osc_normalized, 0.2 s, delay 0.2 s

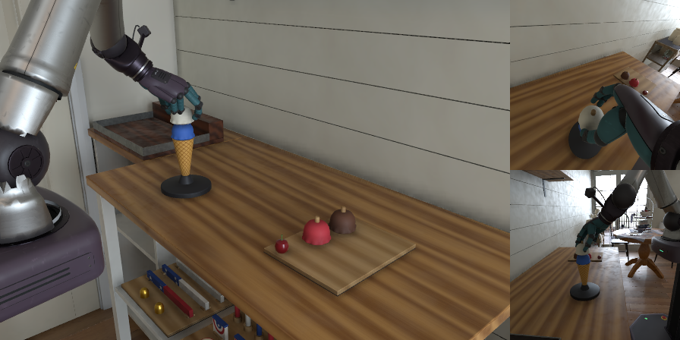R 552 237 206, 41 21 -89, 44 -90 -1, 58, tips 20 10 124, 25 82 125, 7 83 124, -10 43 56, -22 41 51. Camera -143 -670 493, 68 64 -36, 69 -73 -1

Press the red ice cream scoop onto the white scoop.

[-0.124, -0.218, 0.014, 0.004, -0.004, -0.073, -0.47, -0.006, 0.007, 0.001, 0.000, 0.000, 0.000, 0.000, 0.000, 0.000, 0.000, 0.000, 0.000, 0.003, -0.004, 0.009]
